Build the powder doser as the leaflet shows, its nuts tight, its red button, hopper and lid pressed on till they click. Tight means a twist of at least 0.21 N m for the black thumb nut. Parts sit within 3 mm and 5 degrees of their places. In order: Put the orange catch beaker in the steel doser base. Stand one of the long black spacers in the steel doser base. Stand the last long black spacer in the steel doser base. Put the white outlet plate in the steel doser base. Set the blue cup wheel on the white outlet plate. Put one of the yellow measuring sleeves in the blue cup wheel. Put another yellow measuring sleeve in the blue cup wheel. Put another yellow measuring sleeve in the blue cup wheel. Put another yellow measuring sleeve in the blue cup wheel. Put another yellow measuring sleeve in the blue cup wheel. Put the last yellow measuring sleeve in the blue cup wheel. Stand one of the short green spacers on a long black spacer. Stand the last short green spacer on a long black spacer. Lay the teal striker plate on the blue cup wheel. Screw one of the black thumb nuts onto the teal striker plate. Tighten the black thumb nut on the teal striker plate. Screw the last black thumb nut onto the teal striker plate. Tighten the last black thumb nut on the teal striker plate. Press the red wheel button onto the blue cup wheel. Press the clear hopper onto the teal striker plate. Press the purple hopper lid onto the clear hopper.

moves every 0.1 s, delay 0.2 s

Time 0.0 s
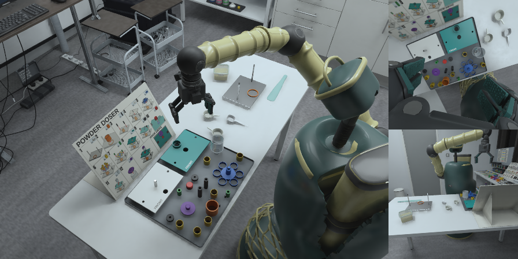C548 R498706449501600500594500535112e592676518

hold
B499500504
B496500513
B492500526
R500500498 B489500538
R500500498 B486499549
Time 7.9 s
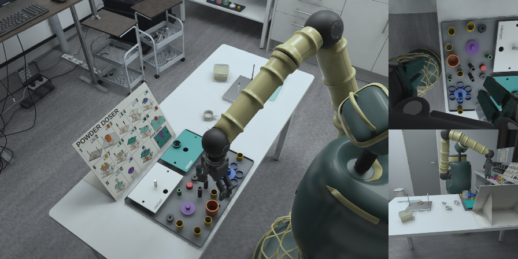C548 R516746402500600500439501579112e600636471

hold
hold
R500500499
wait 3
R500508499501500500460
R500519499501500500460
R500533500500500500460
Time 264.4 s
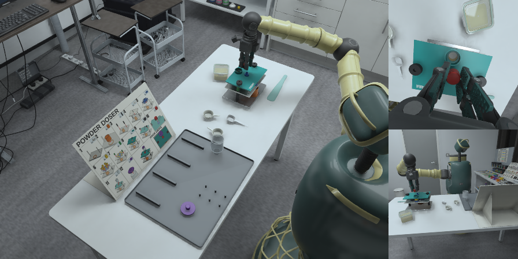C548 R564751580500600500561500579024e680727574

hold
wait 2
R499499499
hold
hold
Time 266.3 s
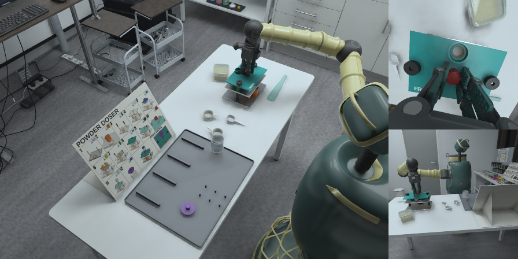C548 R566759576500600500561500579024e683729574

hold
R500503499
R500506499
R500509500
R500512500
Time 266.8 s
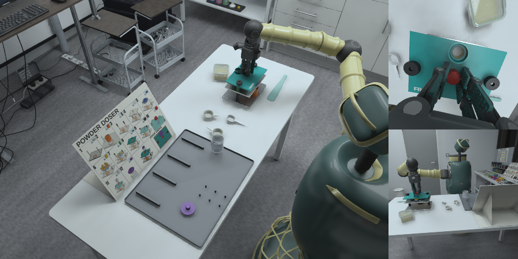C548 R566759576500600500561500579024e684729574

hold
hold
R500507500
R500502500e498505501
R500500500e498504501
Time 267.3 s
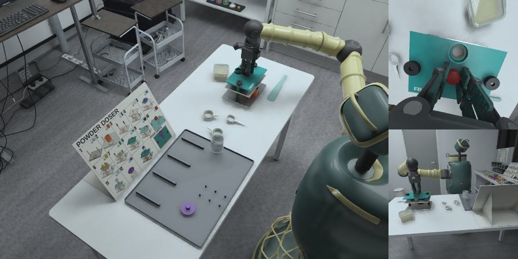C548 R566759576500600500561500579024e684729574

R500500499500500500511
hold
hold
hold
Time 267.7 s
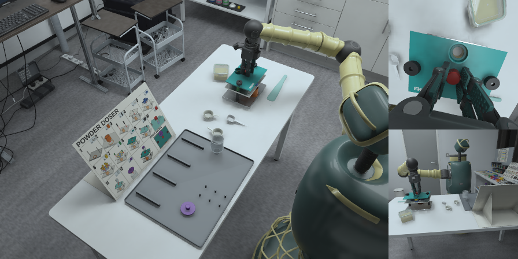C548 R566759576500600500561500579036e683730574

R499498500
R499490500
R500482498
R498479493
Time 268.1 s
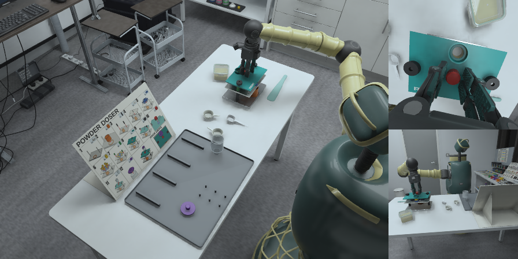C548 R566757576500600499561500579035e683730574

R495481486500500500533
R490490477
R487500469
R483506460e483496501
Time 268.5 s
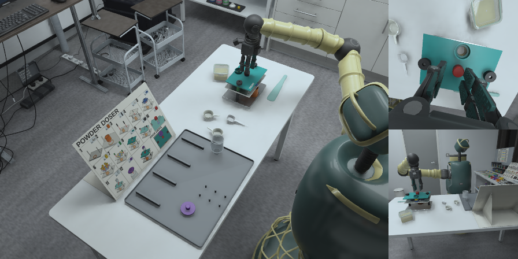C548 R564750571500600500561501579059e680726574

R481506454e478495501
R480506451e475494501
R480505450e473493501
R479506450e471492500
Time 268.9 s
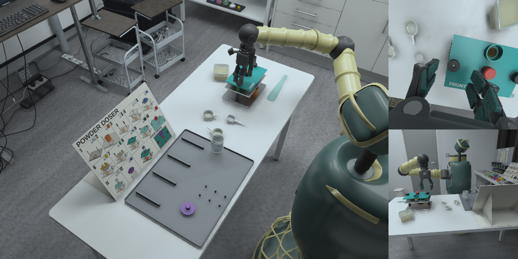C548 R556752551500600500561500579068e671723574

R479507450e468492499
R480507451e468492498
R480507451e465490496
R479507450e462490495
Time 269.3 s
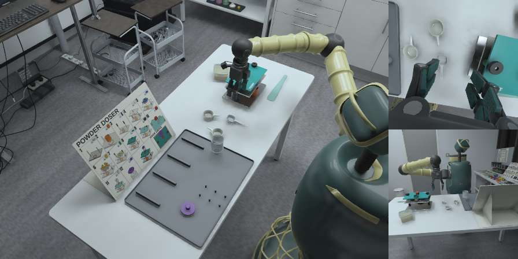C548 R547756529500600500561500579068e657720574

R479506450e461491494
R480506451e460491492
R480507451e458491490
R479507451e457491488
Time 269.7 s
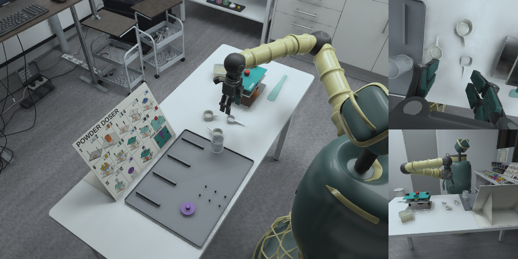C548 R538759507500600500561500579068e639715571

R479507451e456492486
R480507452e457492484
R482507456e461493484
R486506466e470496487
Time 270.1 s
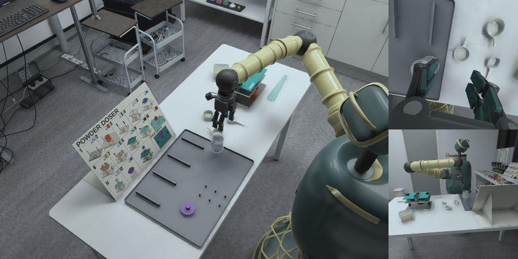C548 R529762486500600500561499579068e620711565

R491505478e480499491
R495503490
R498501497
R500500499500499500500
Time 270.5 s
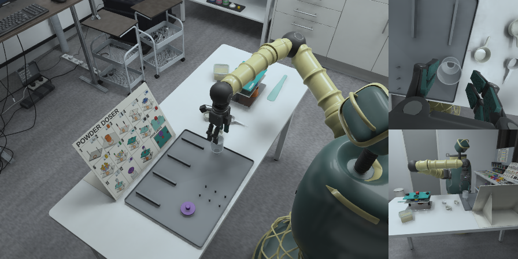C548 R524764475500600500561500579068e610710560

hold
R500500500500500500500
hold
hold
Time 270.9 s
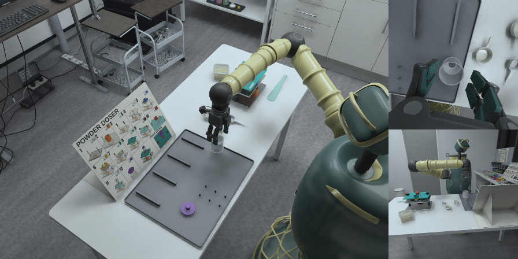C548 R524764475500600500561500579068e609709560

hold
R501500501
hold
R500499500
hold
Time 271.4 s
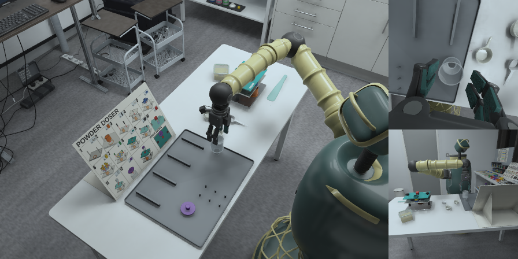C548 R525764475500600500561500579068e610710561

hold
R500506497
R499513495
R499518496e495510501
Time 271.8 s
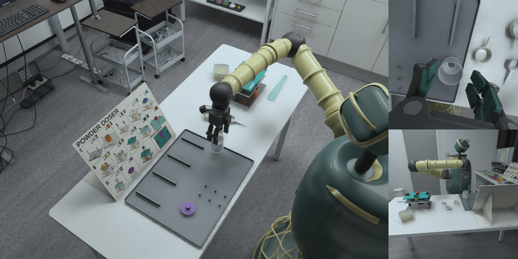C548 R525764475500600500561500579068e610710560

R500520499e496512502
R500518500e498511503
R500513499
R500507499
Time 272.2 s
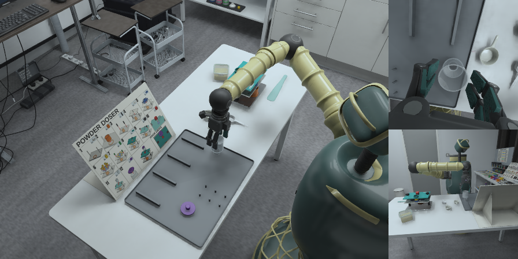C548 R525772474500600500561500579068e608714561

hold
hold
R500500500500500500481
hold
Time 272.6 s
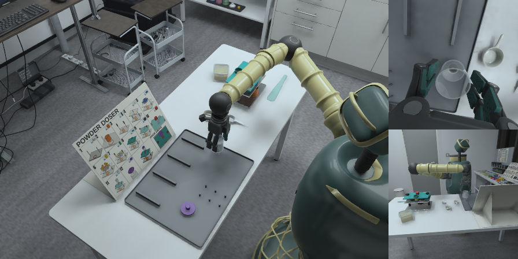C548 R524775474500600500561500579068e608715561

hold
hold
R500498500
R500491500
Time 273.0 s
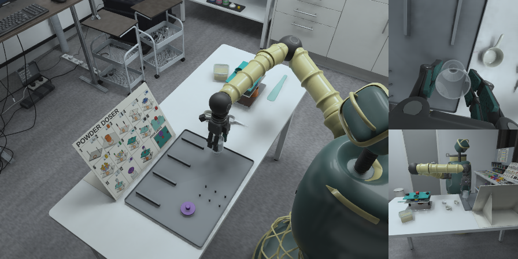C548 R524775474500600500561500579055e608715561

R501482500500500500490
R502474504e506489499
R503470510e511491502
R506473520e518493505
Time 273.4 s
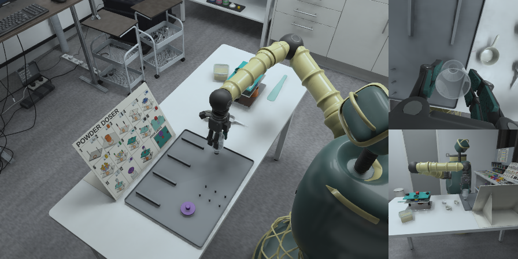C548 R525768475500600500561500579055e609711561

R508477530e526496509
R511479538e532499511
R512480543e535501512
R513481546e536503512
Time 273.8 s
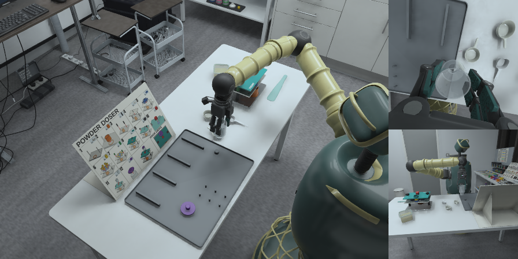C548 R528757487500600500561500579055e621709565

R513483547e535505511
R513485548e533505509
R513486548e532503507
R513486548e530504506
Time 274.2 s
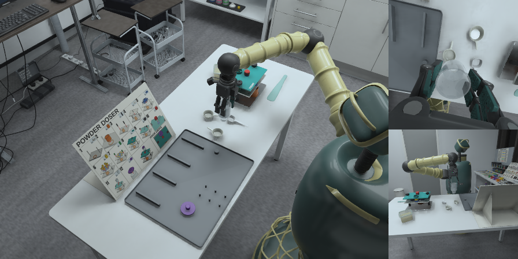C548 R534749509500600499561501579055e637712569

R514486548
R513485548e530493501
R513485548
R513486547
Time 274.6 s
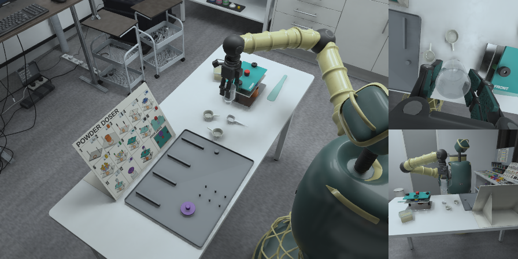C548 R540743530500600499561501579055e651712571

R513489548e524492498
R513489549e523493498
R514490549e521494498
R513493549e519493497
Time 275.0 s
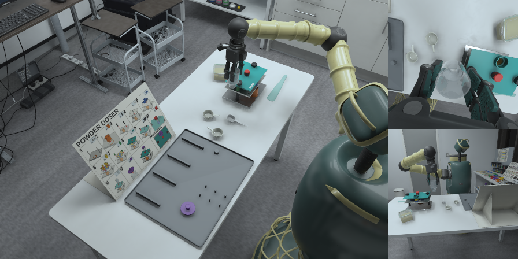C548 R547738552500600499561501580055e662710571

R513494549e514499499
R512496547
R511498542
R508501532
